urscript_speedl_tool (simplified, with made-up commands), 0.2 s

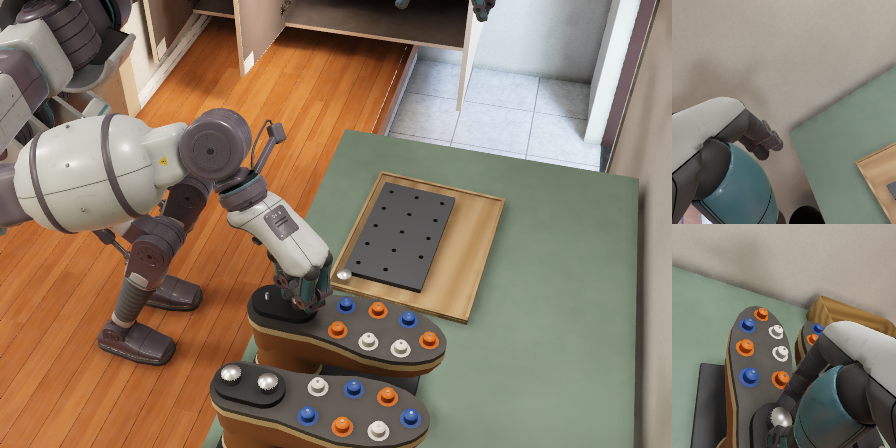R -51 856 756, 1 100 1, 72 0 -70, 8, tips 21 38 153, 24 76 154, 9 56 78. L 187 706 1305, 0 100 0, -97 0 26, 119, tips 22 14 152, 30 -130 154, 6 -130 154. Base. Camera 1052, 0 69 73, 100 0 0

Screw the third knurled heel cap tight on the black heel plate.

right: speedl(in_tool([-0.003, -0.007, 0.005, -0.01, -0.03, 1.81]), a=5)
right: rq_move(255)
right: set_thumb([0.000, 0.000, 0.000])
right: set_index([0.000, 0.000, 0.000])
right: set_middle([0.000, 0.000, 0.000])
left: speedl(in_tool([0.000, 0.000, 0.000, 0.00, 0.00, 0.00]), a=5)
left: rq_move(0)
left: set_thumb([0.000, 0.000, 0.000])
left: set_index([0.000, 0.000, 0.000])
left: set_middle([0.000, 0.000, 0.000])
set_base([0.000, 0.000, 0.00])
